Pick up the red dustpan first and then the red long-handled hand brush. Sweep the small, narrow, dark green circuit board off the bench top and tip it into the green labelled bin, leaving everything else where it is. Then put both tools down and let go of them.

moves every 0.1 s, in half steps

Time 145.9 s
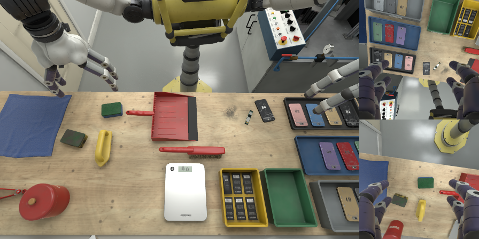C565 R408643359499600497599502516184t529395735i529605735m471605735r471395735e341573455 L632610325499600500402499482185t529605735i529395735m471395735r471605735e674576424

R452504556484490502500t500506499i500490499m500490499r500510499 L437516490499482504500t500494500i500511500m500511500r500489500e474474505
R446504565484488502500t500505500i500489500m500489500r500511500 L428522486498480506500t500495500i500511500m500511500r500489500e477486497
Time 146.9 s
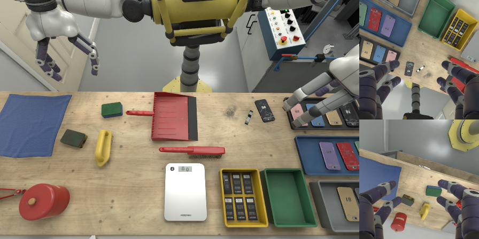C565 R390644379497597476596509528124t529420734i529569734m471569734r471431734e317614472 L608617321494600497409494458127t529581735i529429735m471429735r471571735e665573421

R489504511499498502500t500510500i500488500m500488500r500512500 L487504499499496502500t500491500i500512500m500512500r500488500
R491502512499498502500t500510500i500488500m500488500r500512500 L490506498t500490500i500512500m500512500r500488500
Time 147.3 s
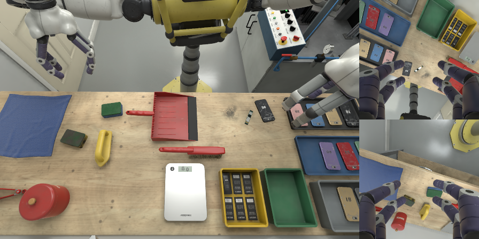C565 R388644381497597474595511530097t529433734i529555734m471555734r471445734e315621471 L606619320494600497410493456100t529569735i529443735m471443735r471557735e664574421

R491502512499498502500t500512500i500488500m500488500r500512500 L488504497500496500500t500489500i500512500m500512500r500488500
R491502512499500502500t500512500i500488500m500488500r500512500 L488504497500496500500t500488500i500512500m500512500r500488500
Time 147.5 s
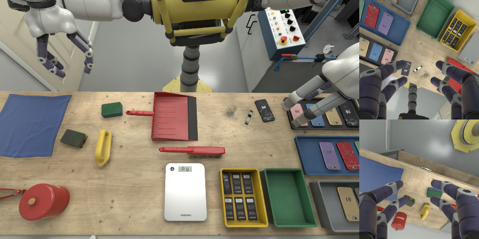C565 R387645382497596473595511530081t529441734i529548735m471548735r471452735e315625471 L605619320494600497411493455086t529562735i529450735m471450735r471550735e664574420

R492502510497500501500t500512500i500488500m500488500r500512500 L488504497499496502500t500488500i500512500m500512500r500488500
R490502509497498501500t500512500i500488500m500488500r500512500e497528497 L488504497499496502500t500488500i500513500m500513500r500487500
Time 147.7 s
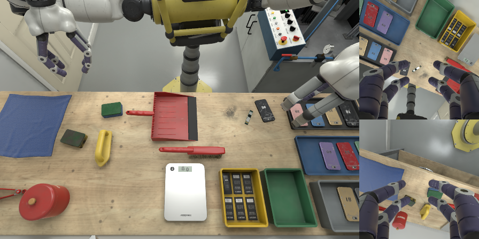C565 R386645383497596472595512530066t529448734i529540734m471540734r471460734e314630469 L603619320493600497412492453071t529554735i529458735m471458735r471542735e663574420

R489502511499498502500t500512500i500495500m500495500r500505500e497518503 L488504497t500487500i500506500m500506500r500494500
R491500512499498502500t500512500i500495500m500495500r500505500e499510504 L488504497500498500500t500487500i500506500m500506500r500494500
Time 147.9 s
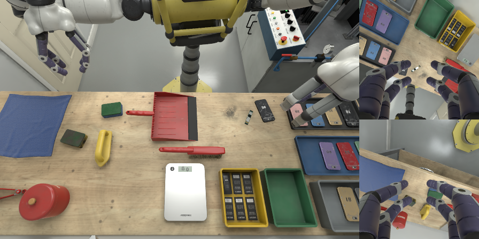C565 R385645384497596471594512531054t529456734i529536734m471536734r471464734e314633469 L602620319493600496412492453058t529546735i529462735m471462735r471537735e663574420

R494500510499498502500t500512500i500498500m500498500r500502500e500510500 L490504498499496502500t500487500i500504500m500504500
R494502509499498502500t500503499i500492498m500492498r500508498e499502508 L490504498499496502500t500496498i500507498m500507498r500493498
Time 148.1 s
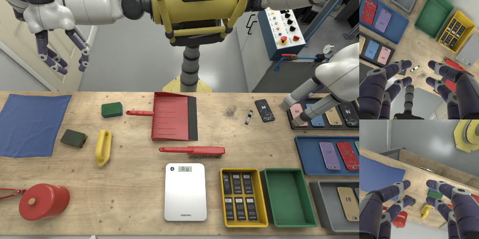C565 R385645385497595470594513532045t529464734i529534734m471534734r471466734e314636468 L601620319493600496413492451047t529538735i529465735m471465735r471535735e662574419

R496502505t500501500i500499500m500499500r500501500e498492516 L494502500t500498500i500502500m500502500r500498500
R493500506499500502500t500504499i500495499m500495499r500505499e497486523 L494500500500498500500t500495498i500506498m500506498r500494498
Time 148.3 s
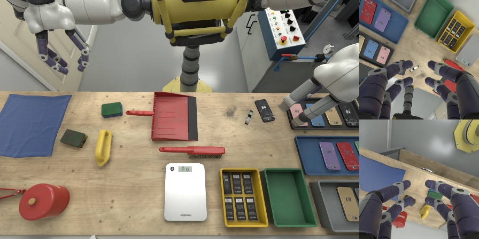C565 R384645385497595470594513532043t529463734i529531733m471531733r471469733e313636469 L600621319493600496413492451045t529538734i529468734m471468734r471532734e662574419

R494500509t500512497i500487496m500487496r500513496e498496516 L494502500t500487497i500515496m500515496r500485496
R495502507497498501500t500499501i500502501m500502501r500498501e498504510 L493504497499498502500t500500501i500498501m500498501r500502501
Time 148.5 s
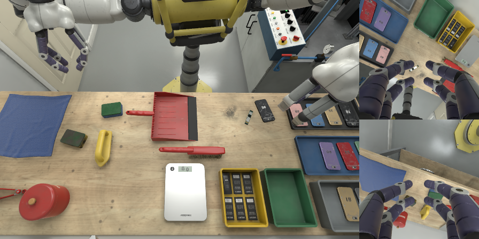C565 R384645387497595470594514532028t529471732i529524732m471524732r471476732e313635471 L599621319493600496414492450028t529529732i529476732m471476732r471524732e661574419

R496502505t500498502i500506502m500506502e499504508 L493504497t500502502r500506502
R495500507497498501500t500496502e498506510 L494500500500498500500
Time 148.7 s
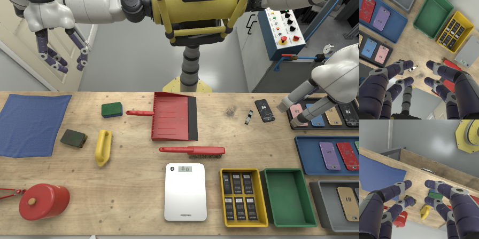C565 R383645387497595469593514533040t529466735i529531734m471531734r471469734e313636472 L598621319492600496414491449041t529534735i529468734m471468734r471531734e662574419

R495500507e497504512 L491500501500498500500
R494502504e498498516 L492504499500498500500i500499500m500499500
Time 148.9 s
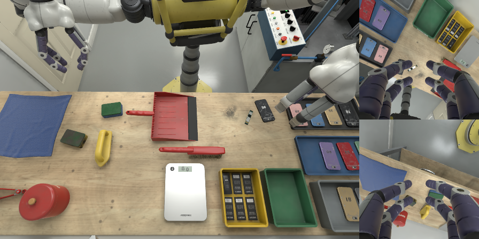C565 R383645388497595468593515533041t529466735i529533735m471533735r471467735e313636474 L597621318492600496415491448042t529534735i529466735m471466735r471533734e661574419

R496500505500498500500r500499500e497494525 L494504498500498500500
R495500507497498501500 L494502500500498500500
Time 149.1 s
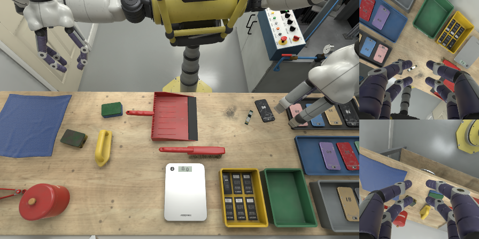C565 R382645388497595468593515534041t529466735i529533735m471533735r471467735e312636476 L597622318492600496415491448042t529534735i529466735m471466735r471533734e661574419

R496500505 L492500499499498502500
R496500505 L494502500499498502500
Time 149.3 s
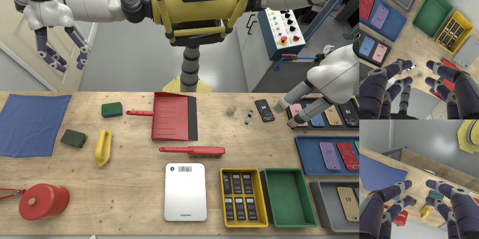C565 R381645389496594467593516534041t529466735i529533735m471533735r471466735e312635479 L596622318492600495416490447042t529534735i529466735m471466735r471533734e660574418

R496500505498498499500 L494504498500498500500
R495500507 L492502499500498500500
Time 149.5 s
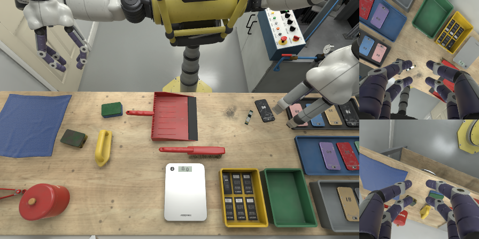C565 R381645389496594467593516534041t529466735i529533735m471533735r471466735e312634482 L595622318492600495416491446042t529534735i529466735m471466735r471533734e660574418

R495500507498498499500e499496523 L492502499500498500500
R498502506e499500519 L494502498500498500500
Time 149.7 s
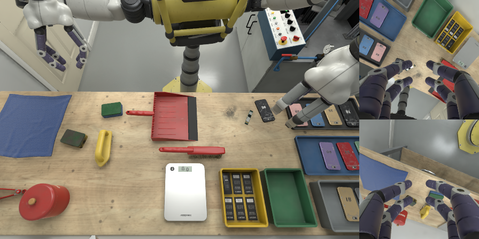C565 R381645390497594466592516535041t529466735i529533735m471533735r471466735e312633484 L594622318492600495417491445042t529534735i529466735m471466735r471533734e660574418

R498500506497500501500 L494504498500498500500
R495500507497500501500 L492502499499498502500
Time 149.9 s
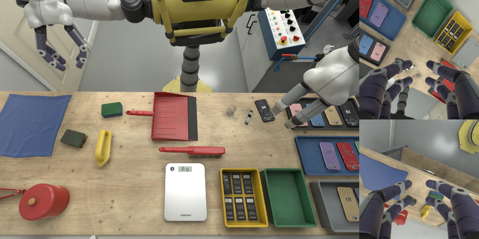C565 R380645390497594465592516535041t529466735i529533735m471533735r471466735e312633486 L594623318492600495417491445042t529534735i529466735m471466735r471533734e659574418

R495500507 L492502499499498502500
R495502507498498499500 L494502500500498500500
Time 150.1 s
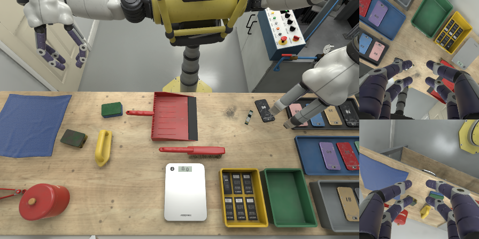C565 R380645391496594465592517535041t529466735i529533735m471533735r471466735e312632489 L593623318491599495418490444042t529534735i529466735m471466735r471533734e659574418

R494502504 L492502499500498500500
R495500507498498499500 L492502499500498500500
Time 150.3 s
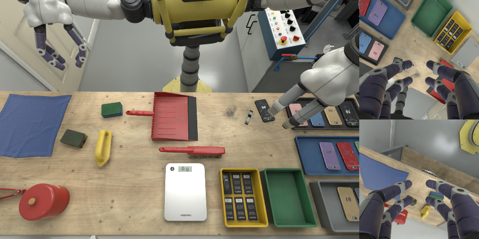C565 R379646392497593464592517536041t529466735i529533735m471533735r471466735e312632492 L592623317491599495418490443042t529534735i529466735m471466735r471533734e659574418

R496500505 L494502498500498500500
R496500505497498501500 L494502500500498500500
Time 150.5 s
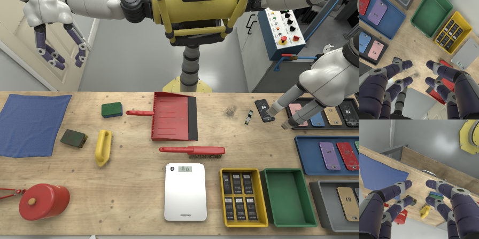C565 R379646392497593464592517536041t529466735i529533735m471533735r471466735e312631494 L591623317491599495419490443042t529534735i529466735m471466735r471533734e658574417

R496500505 L494502500499498502500
R495500507 L494502500499498502500
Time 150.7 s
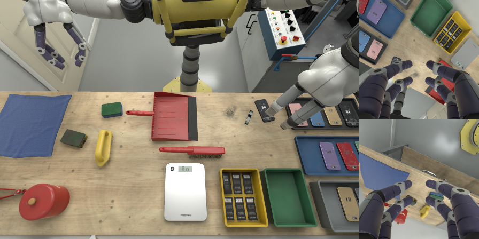C565 R378646393497593463591518537041t529466735i529533735m471533735r471466735e313631496 L590624317491599494419489442042t529534735i529466735m471466735r471533734e658574417

R498500506497498501500e500504515 L488504497500496500500e491494501
R505504504497488503500e499514508 L454516490499486502500e474494494
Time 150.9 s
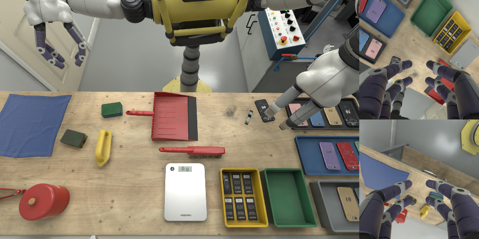C565 R378646393497593463591518537041t529466735i529533735m471533735r471466735e313631498 L590624317491599495420489441042t529534735i529466735m471466735r471533734e658574417

R515508500495478507500 L420524485498476506500e463500485
R535510482499474508500 L413530485498474506500e461500484
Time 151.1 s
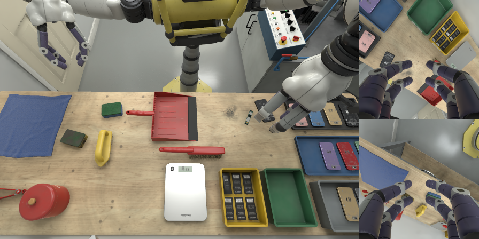C565 R380647393498592460586522546041t529466735i529533735m471533735r471466735e312633498 L578628315489599493427487432042t529534735i529466735m471466735r471533735e654574416

R555508466503474508500 L424526485498476506500
R563510456508474507500 L431524483498478506500
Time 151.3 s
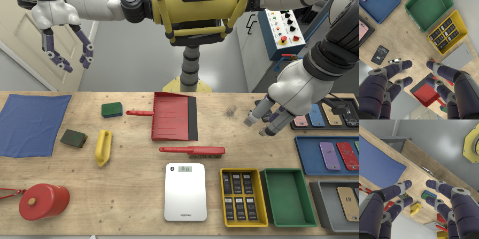C565 R387647389499592461580524555041t529466735i529533735m471533735r471466735e312635487 L571630313489599492434486426042t529534735i529466735m471466735r471533735e648573414

R560510457508476507500 L434524487498480506500e477514482
R558510458507478505500 L438520488495482507500e482512486
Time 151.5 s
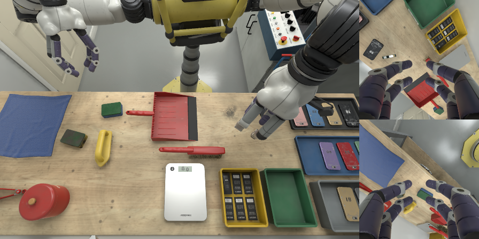C565 R394649384500593464574524563041t529466735i529533735m471533735r471466735e313639470 L563633312488599491440485421042t529534735i529466735m471466735r471533735e644575412

R556506462507478505500e525528372 L442518490495484507500e480506492
R545506468504482506500e525506411 L452516491498486506500
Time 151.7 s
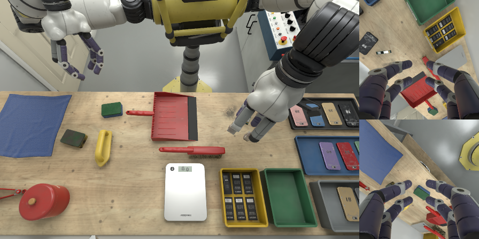C565 R398649381501594466569524568041t529466735i529533735m471533735r471466735e315642457 L557635311487599489446484418042t529534735i529466735m471466735r471533735e641575411

R542504470504484506500e522494429 L459512494498488506500
R541504473504486506500e518490445 L464512492496488505500
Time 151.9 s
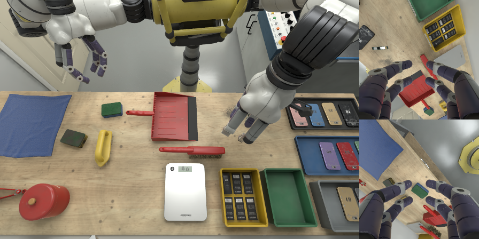C565 R403650378500595468564525573041t529466735i529533735m471533735r471466735e318642448 L553636310487598488450483415042t529534735i529466735m471466735r471533735e638575409

R537504478503486503500e514490460 L464512492498488506500
R536504476501486503500e516492459 L459512494498488506500
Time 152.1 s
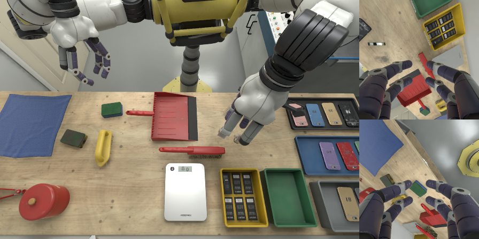C565 R407650375500595469560525576041t529466735i529533735m471533735r471466735e320640442 L549637309486598487454482413042t529534735i529466735m471466735r471533735e636576409

R554508461505478504500e526486439 L440520489496482505500
R577510447506470507500e542472418 L418528484496476505500
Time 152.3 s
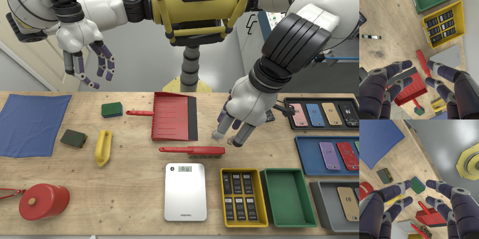C565 R414651371501596472551524582041t529466734i529533735m471533735r471466735e323639436 L541640308485598485462481410042t529534735i529466735m471466735r471533735e632576408

R588512436507466509500e550456412 L402534480497472507500
R590512437506464511500e551448421 L402534480497470507500
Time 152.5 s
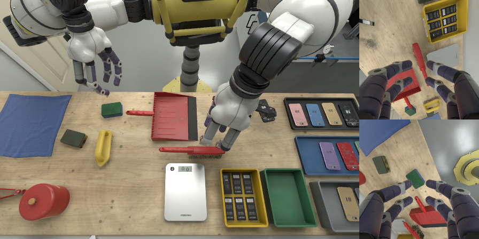C565 R421652365501597475542523588041t529466735i529533735m471533735r471466735e329634425 L533643306485598485470481407042t529534735i529466735m471466735r471533735e624577406

R590510441505464509500e553444433 L403532483494470509500
R588510441503466508500e550438445 L404532481493472508500
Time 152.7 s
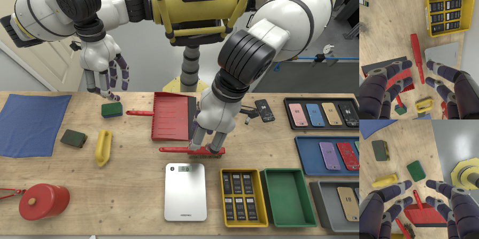C565 R434654357499598480525520595041t529466734i529533735m471533735r471466735e336627416 L520647304485597482484479403042t529534735i529466735m471466735r471533735e615579405

R588512442502466505500e552442450 L403536483493472508500
R584516445502466505500e553448454 L408538483493474506500
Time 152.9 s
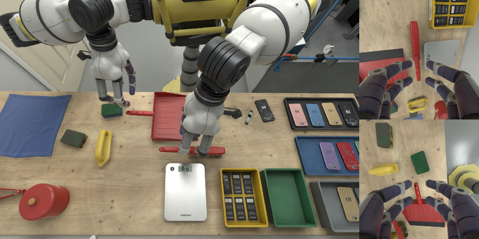C565 R443656351498599483512517598041t529466734i529533735m471533735r471466735e343620409 L510651302485597479495478402042t529534735i529466735m471466735r471533735e606581404

R570528455500472504500e543466463 L422544486494482504500
R552538467497482501500 L437548485494488504500
